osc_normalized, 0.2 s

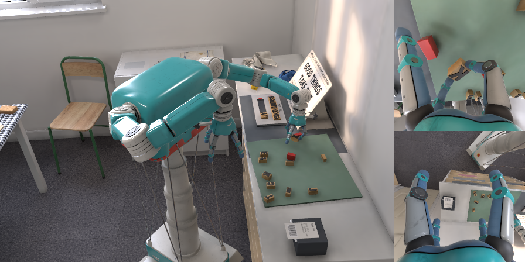R 447 -183 438, -1 0 -100, 0 100 0, 126, tips 0 -73 123, 72 0 123, 0 72 123, -72 0 123. L 401 456 69, 1 -14 -99, 100 2 0, 35, tips 0 24 123, 93 0 111, 0 -24 123, -91 0 112. Base. Camera 1110 -1042 1288, -55 60 -58, 77 63 -8

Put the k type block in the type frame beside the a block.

[0.000, 0.000, 0.000, 0.000, 0.000, 0.000, -1.00, 0.000, 0.000, 0.000, 0.000, 0.000, 0.000, 0.000, 0.000, 0.000, 0.000, 0.000, 0.000, -0.123, 0.045, 0.054, 0.007, -0.016, 0.072, 0.67, 0.000, -0.006, 0.003, 0.000, 0.000, 0.000, 0.000, 0.000, 0.000, 0.008, 0.000, 0.008, 0.000, 0.000, 0.000]
